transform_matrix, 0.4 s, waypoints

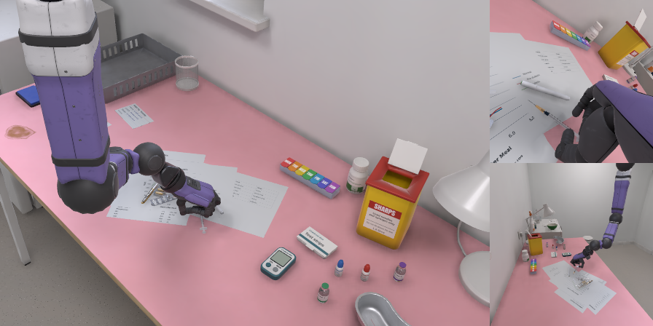R 302 70 775, 0 -1 -100, 82 -57 0, 8, tips 18 29 104, 18 67 105, 6 36 86, -9 31 78, -18 32 70. Base. Camera -314 -665 1732, 56 53 -63, 71 -70 4
matrix: 0.565 0.825 -0.001 0.302 0.825 -0.565 -0.009 0.070 -0.009 0.004 -1.000 0.775; gripper: 0.008; thumb: 0.018 0.029 0.104; index: 0.018 0.067 0.105; middle: 0.006 0.036 0.086; ring: -0.009 0.031 0.078; little: -0.018 0.032 0.070
base: 0.000 0.000 0.000

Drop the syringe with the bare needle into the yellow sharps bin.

matrix: 0.550 0.835 0.011 0.307 0.835 -0.550 0.005 0.067 0.010 0.006 -1.000 0.759; gripper: 0.004; thumb: 0.018 0.031 0.104; index: 0.018 0.063 0.105; middle: 0.006 0.036 0.087
